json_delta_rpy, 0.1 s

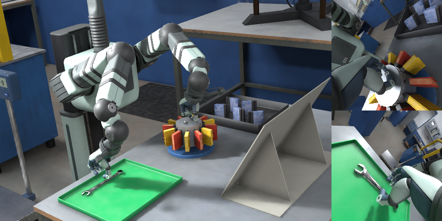R 355 -366 30, 1 1 -100, -100 4 -1, 15, tips 14 20 91, 14 59 91, 6 37 62, -8 34 55. L 459 3 101, 0 0 -100, 88 -47 0, 3, tips 15 -29 90, 15 -52 91, 6 -37 54, -8 -35 48. Base. Camera 1416 -1276 784, -60 71 -37, 79 61 -9

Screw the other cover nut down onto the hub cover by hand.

{"right": {"grip": 0.18}, "left": {"grip": 0.00, "thumb": {"thumb_x": -0.3, "thumb_y": 1.1, "thumb_z": 1.1}, "index": {"index_x": -0.3, "index_y": -1.1, "index_z": 0.8}}}
